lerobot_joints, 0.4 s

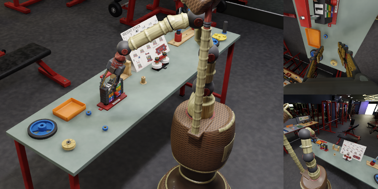R joints -38 -2 14 107 -3 39 -58, 487 341 221, 32 21 -92, -94 -9 -34, 55. Torso joints 96. Base. Camera -687 1802 1463, 44 -69 -57, -84 -54 1
{"j1.pos": -37.5, "j2.pos": -2.2, "j3.pos": 14.0, "j4.pos": 106.9, "j5.pos": -2.7, "j6.pos": 38.7, "j7.pos": -57.7, "grip.pos": 42, "t1.pos": 96.4, "forward.pos": 0.0, "left.pos": 0.0, "turn_left.pos": 0.0}

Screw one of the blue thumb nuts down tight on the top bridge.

{"j1.pos": -44.0, "j2.pos": 7.0, "j3.pos": 16.9, "j4.pos": 104.5, "j5.pos": -0.3, "j6.pos": 35.4, "j7.pos": -58.8, "grip.pos": 42, "t1.pos": 96.2, "forward.pos": -0.1, "left.pos": 0.1, "turn_left.pos": 0.0}
